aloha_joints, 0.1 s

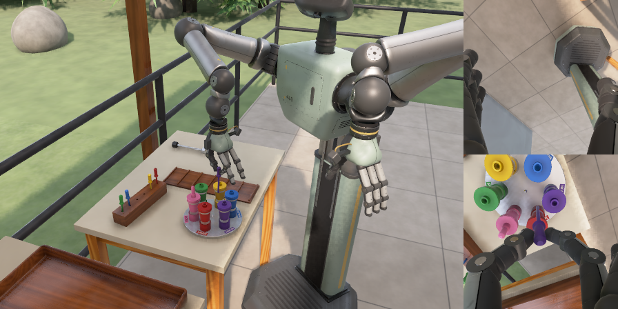R joints 112 18 -109 118 -70 14 83, 420 -48 248, -2 -1 -100, -26 97 0, 9, tips 0 -15 145, 23 89 139, 0 11 147, -23 89 139. L joints 15 137 -6 125 -70 43 -146, 336 448 438, 0 0 -100, 0 -100 0, 126, tips 0 76 145, 23 -74 147, 0 -74 147, -23 -74 147. Torso joints 791. Base. Camera 973 967 974, -44 -74 -50, -86 50 1
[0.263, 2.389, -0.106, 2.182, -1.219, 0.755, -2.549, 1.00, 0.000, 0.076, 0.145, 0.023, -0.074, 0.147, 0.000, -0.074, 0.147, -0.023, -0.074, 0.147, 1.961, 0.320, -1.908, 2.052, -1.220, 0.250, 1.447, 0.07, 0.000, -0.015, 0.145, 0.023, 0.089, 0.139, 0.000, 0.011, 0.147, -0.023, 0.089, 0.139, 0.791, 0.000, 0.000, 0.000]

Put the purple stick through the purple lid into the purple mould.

[0.261, 2.389, -0.107, 2.180, -1.219, 0.755, -2.550, 1.00, 0.000, 0.076, 0.145, 0.023, -0.074, 0.147, 0.000, -0.074, 0.147, -0.023, -0.074, 0.147, 1.948, 0.312, -1.902, 2.050, -1.208, 0.235, 1.458, 0.00, 0.000, -0.011, 0.143, 0.023, 0.089, 0.139, 0.000, 0.004, 0.145, -0.023, 0.089, 0.139, 0.791, 0.000, 0.000, 0.000]
